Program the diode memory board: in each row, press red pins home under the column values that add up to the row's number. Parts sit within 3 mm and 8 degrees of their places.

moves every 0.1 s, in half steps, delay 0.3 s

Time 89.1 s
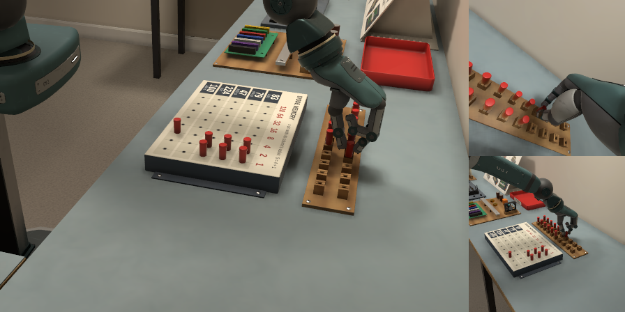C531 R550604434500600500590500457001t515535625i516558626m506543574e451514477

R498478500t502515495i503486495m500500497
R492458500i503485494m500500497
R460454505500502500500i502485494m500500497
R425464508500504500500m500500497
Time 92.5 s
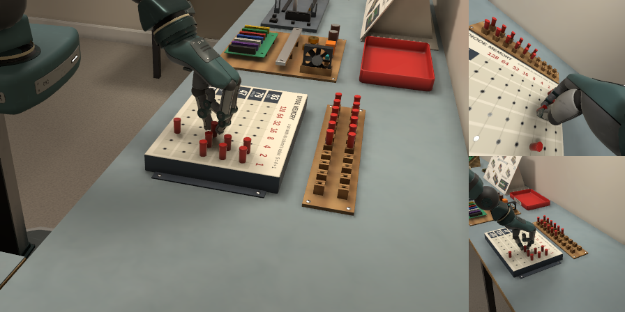C531 R498602441500600500584500445000t516537624i517556625m507545563e416492490

R500506500t501506498i500494498
R500502500t500499500i500501500
R500498500t500497500i500503500
R500484500t500498500
R506468499
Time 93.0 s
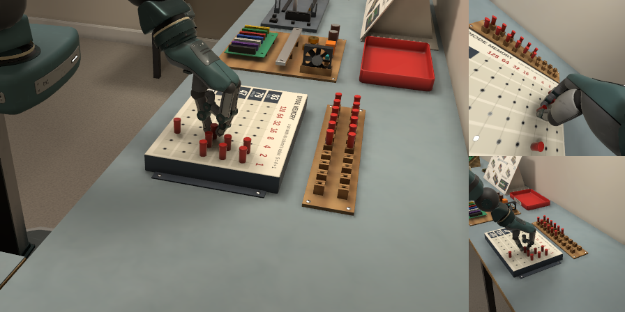C531 R498602441500600500584500445000t516535624i517556625m507545563e417492490

R532464502500496500500
R567470503500492500500t500501500i499501500m500500501
R595484506500488500500t499500500i499502500m500499505
R607494506500488500500i499502500m500500506
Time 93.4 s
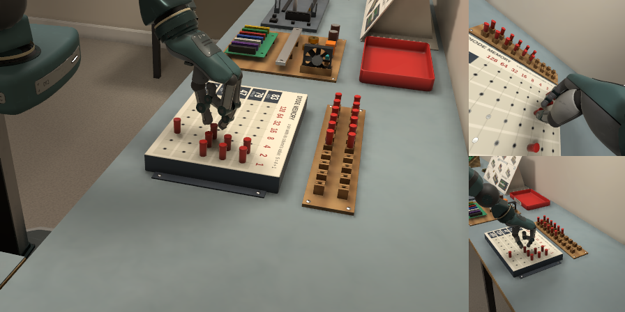C531 R499598441500600500584500445004t516533624i518559625m507545563e415491491

R612500509500488500500i499501500
R612502509500488500500i499501500m500500502
R608504508500490498500m500500502
R600508509498492498500m500500502
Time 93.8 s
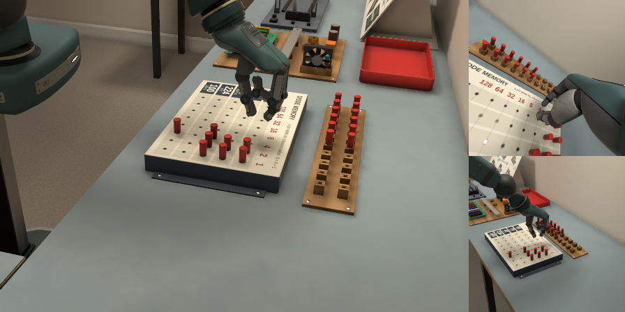C531 R518595441499600500588501452004t515533624i517561625m507544568e424494488

R574524506498494498500m500500502
R546538505500496498500m500500502
R522538502m500500502
R507530503
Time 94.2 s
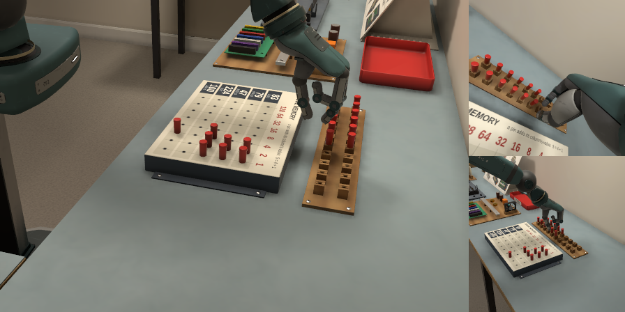C531 R540596443499600500591501459005t515533624i516561625m507544571e439503484

R500516502m500500502
hold
hold
R500500500
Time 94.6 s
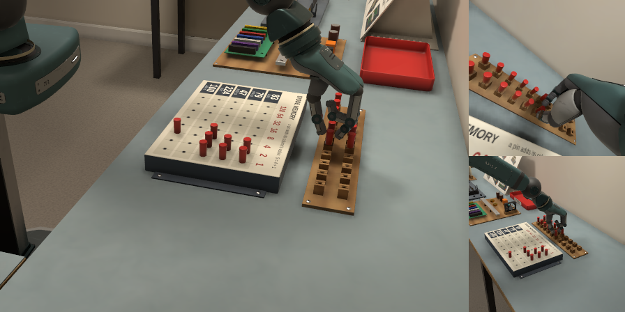C531 R544603443500600500592500460005t515533624i516561625m507544573e445508482

Rt500503500i500496500
hold
Ri500496500
Rt500499500i500499500
Rt501505499i501494498m500500499
Rt501511497i502489496m500500497
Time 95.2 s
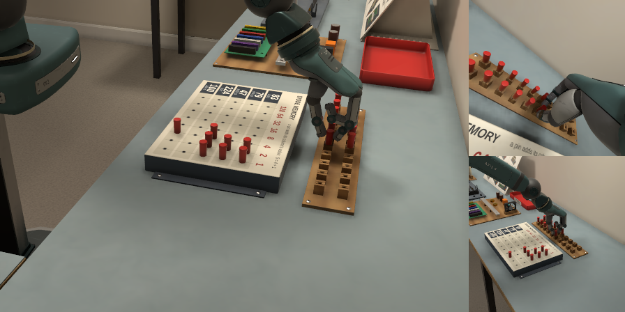C531 R544604443500600500592500460002t515535624i516559625m507544574e445508482

R500496500t502515495i503486494
R500478500m500500497
R492460499t501514495i502486495m500500497
R462456495500502500500m500500497
